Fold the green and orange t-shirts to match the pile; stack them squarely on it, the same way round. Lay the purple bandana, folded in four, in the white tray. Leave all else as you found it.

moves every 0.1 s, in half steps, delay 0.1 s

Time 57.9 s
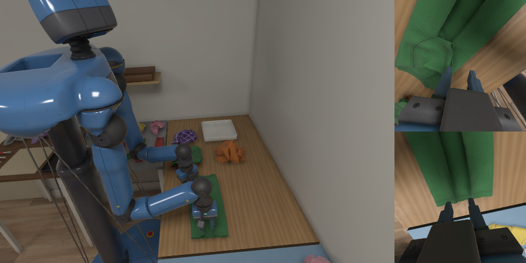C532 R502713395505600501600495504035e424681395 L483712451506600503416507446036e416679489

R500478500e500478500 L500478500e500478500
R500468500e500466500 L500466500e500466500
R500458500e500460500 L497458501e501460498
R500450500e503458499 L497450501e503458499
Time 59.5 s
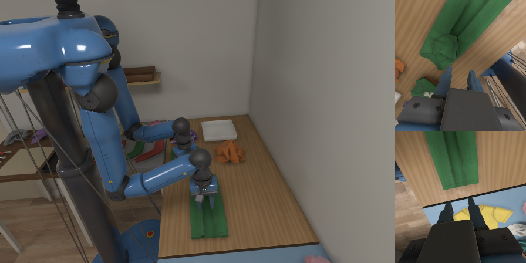C532 R503678395505600501600495504035e425647395 L483677451506600503416507446036e416645489

R498460499e500460500 L500460500e500460500
R500460500e500460500 L500460500e500460500
R500462500e498460499 L500462500e500460500
R500470500e496460500 L500470500e497460501
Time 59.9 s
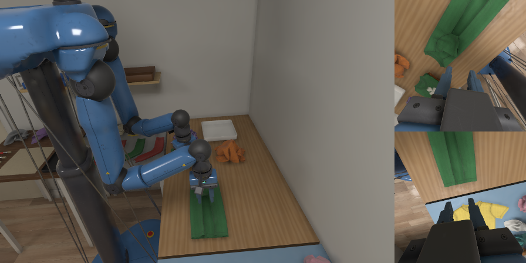C532 R502670395505600501600495504035e425640395 L483670451506600503416507446036e416639489

R500482500e496470500 L498482499e496470502
R500492500 L497492501
hold
hold
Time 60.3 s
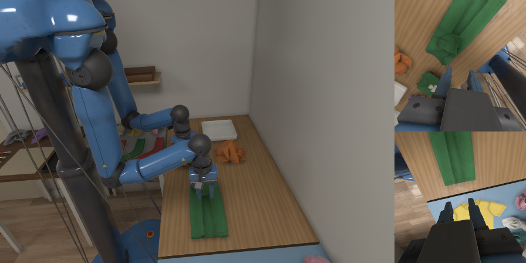C532 R503666395505600501600495504035e424634395 L483665451506600503416507446036e416633489

R500498500
hold
R498500503500502500500 L502500504500502500500
R494506520500512500500 L512506529502512501500
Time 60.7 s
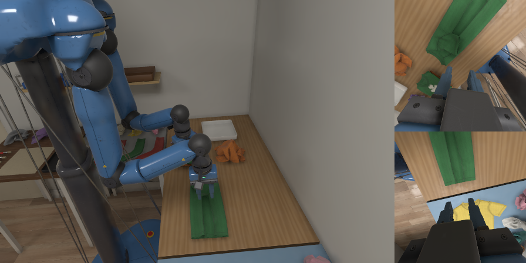C532 R503666395505600501600495504035e424634395 L483665451506600503416507446036e416633489

R493512538502522501500 L522514559502522501500
R492516547502526501500 L527518569500528500500
R491516549502526501500 L527518569500528500500
R491518549502526501500 L525516565502528501500
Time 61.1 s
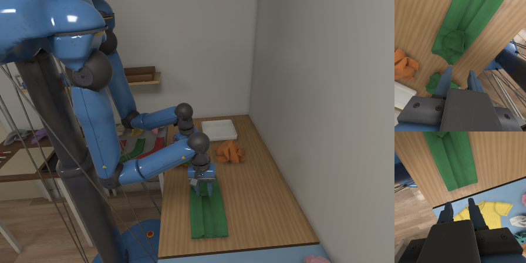C532 R501669404505600500599495487035e422634393 L488669463506600503408506461036e415633493

R489520547502528501503 L524516563502528501500
R490520546503528499500 L524516560502528501500
R492520547503526499500 L524514560502528501500
R492522550502526501500 L522512559500528500500
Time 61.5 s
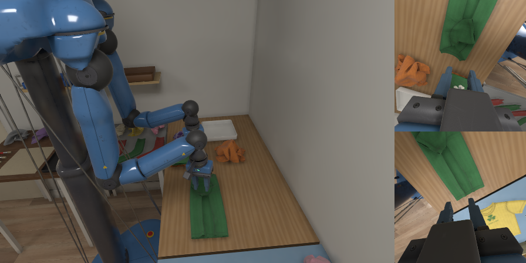C532 R498674414505600500594496467038e421634392 L494672477505600502402505482036e416633495

R491522551502528501500 L521514556500528500500
R491522551502528501500 L521514553502528501500
R491524551502526501500 L521512553502528501500
R491526551502526501500 L521512549502528501500
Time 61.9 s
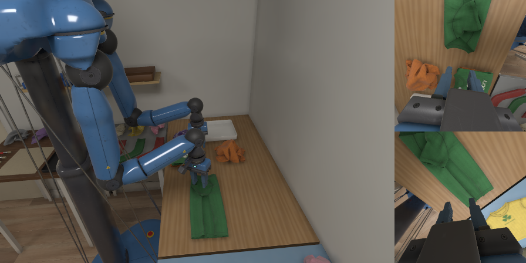C532 R496679426504600500585497448038e424634392 L498676490504600501400504503036e418633497

R491524551502526501500 L519512545502528501500
R492526554500526500500 L517510544500528500500
R491528558498526499500 L515510543500528500500
R490530565498526499500 L515510540502528501500
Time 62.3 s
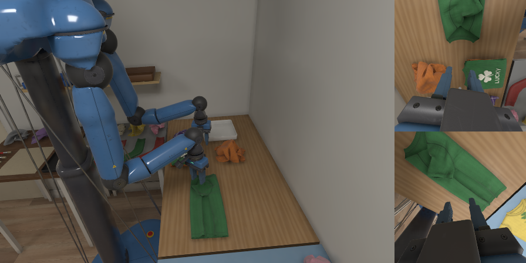C532 R495684436504600499575497434038e426634392 L502678499504600500403504522036e421632499

R491534567498526499500 L514508537502528501500
R489536569498526499500 L514508535500528500500
R488538571500526500500 L513508532500528500503
R489538574500526500500 L511506531502528501500
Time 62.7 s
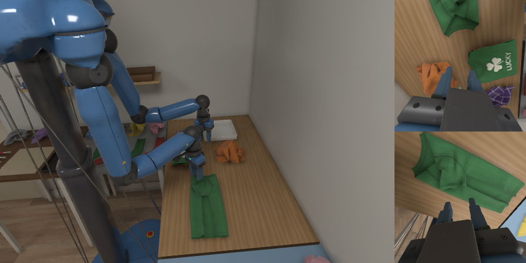C532 R492693453504600496558494419038e434634399 L506680509503600500411503545036e425631501

R489538574498526499500 L509506527502528501500
R491538570498526499500 L508506524502528501500
R491540567499526502500 L509504523499528502500
R490538560499526502500 L507504519499528502500
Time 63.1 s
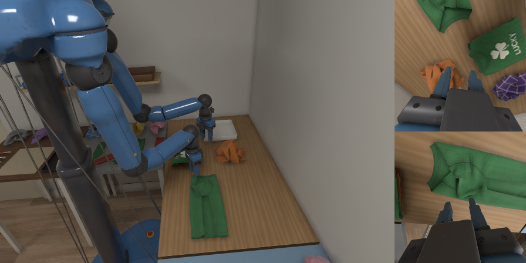C532 R490701467504600494543492410038e440633408 L507682514502600500421502562039e427631502

R492536554498526499500 L506504516502528501500
R493536548498526499500 L504502512502528501500
R494534539498526499500 L504500509500528500500
R496530528498526499500 L501500506500528500500
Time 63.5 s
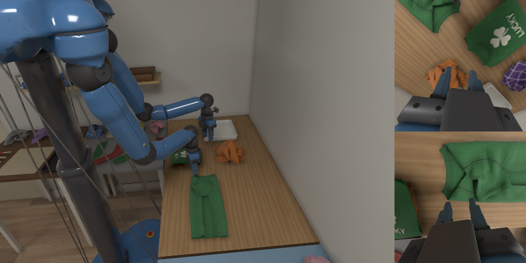C532 R488711480502600491521490403038e447628422 L509683518501600500439501579039e430630504

R495528518498522499500 L501502503502526501500
R498526511500514500500 L499500502502516501500
R500526504
R501524503
